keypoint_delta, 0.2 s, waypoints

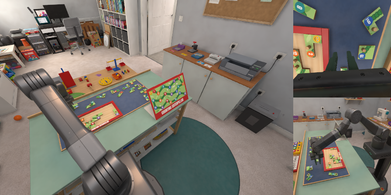R -604 700 603, 0 100 0, -72 0 70, 25. Base. Head -38 44. Camera 1538, 0 69 72, 100 0 0

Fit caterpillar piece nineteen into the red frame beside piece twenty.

R459514553495499498504499506 B500500500 E501500
